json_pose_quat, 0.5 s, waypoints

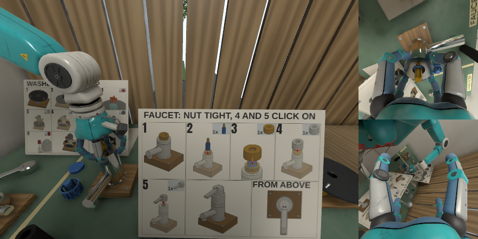R 322 -103 560, -23 87 -43, 93 33 18, 126, tips 0 -73 123, 72 0 123, 0 72 123, -72 0 123. L 333 301 133, -1 0 -100, -76 -65 0, 47, tips 0 31 121, 29 0 122, 0 -30 122, -31 0 122. Base. Camera 161 30 396, 80 28 -52, 33 -94 0
{"right": {"position": [0.322, -0.103, 0.560], "rotation": [0.388, -0.446, -0.718, -0.367], "gripper": 0.126, "thumb": [0.000, -0.073, 0.123], "index": [0.072, 0.000, 0.123], "middle": [0.000, 0.072, 0.123], "ring": [-0.072, 0.000, 0.123]}, "left": {"position": [0.333, 0.301, 0.133], "rotation": [0.000, 0.908, -0.420, -0.004], "gripper": 0.047, "thumb": [0.000, 0.031, 0.121], "index": [0.029, 0.000, 0.122], "middle": [0.000, -0.030, 0.122], "ring": [-0.031, 0.000, 0.122]}, "base": [0.000, 0.000, 0.000]}

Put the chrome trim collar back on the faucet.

{"right": {"position": [0.322, -0.103, 0.559]}, "left": {"position": [0.333, 0.301, 0.136], "rotation": [0.000, 0.908, -0.420, -0.003], "gripper": 0.058, "thumb": [0.000, 0.037, 0.122], "index": [0.034, 0.000, 0.123], "middle": [0.000, -0.035, 0.123], "ring": [-0.036, 0.000, 0.123]}, "base": [0.000, 0.000, 0.001]}
